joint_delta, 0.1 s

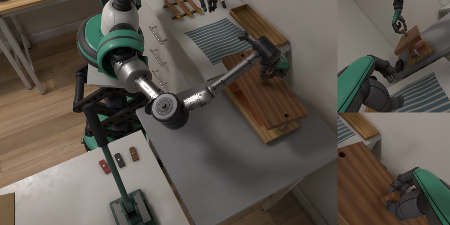R joints 109 68 -68 88 98 -80 -9, 575 -337 1049, -1 1 -100, 86 51 0, 12, tips 18 36 124, 23 65 124, 3 62 122, -10 40 66, -21 39 60. L joints 109 81 -84 127 126 -36 -31, 463 116 1021, 22 -45 -87, -38 78 -50, 34, tips 15 -22 124, 23 -71 125, 6 -72 125, -10 -40 66, -22 -39 59. Torso joints 164. Base. Camera 145 -953 1784, 7 56 -82, 99 -12 0

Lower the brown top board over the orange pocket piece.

R502501501501501498501488t501524489i498487496m501490495r500500500l501500499 L500501500501499500501501t500500500i500499500m500500500r500500500l501500499 B500500504
